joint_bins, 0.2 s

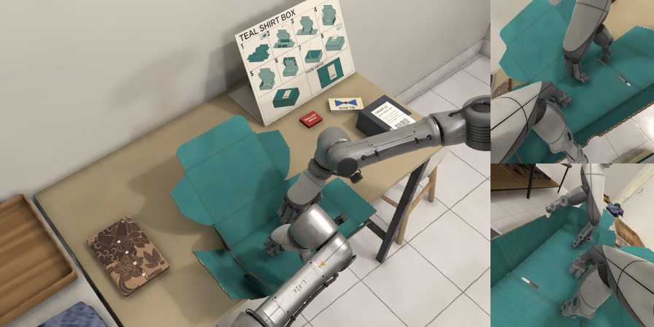R joints 61 41 -75 91 91 -48 -36, 625 -78 21, 0 -7 -100, 1 100 -7, 56, tips 13 15 134, 25 87 135, 6 87 135, -11 87 131. L joints 49 32 -70 114 36 -91 83, 536 39 44, -29 1 -96, -96 2 29, 103, tips 9 9 133, 25 -111 135, 6 -111 135, -12 -111 131. Torso joints 761. Base. Camera 151 529 1148, 49 -41 -77, -64 -77 1

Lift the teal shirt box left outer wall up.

129 128 128 128 128 128 129 136 128 128 128 128 128 128 128 128 128 128 128 128 127 127 130 124 137 129 124 219 128 128 128 128 128 128 128 128 128 128 128 128 128 128 128 128
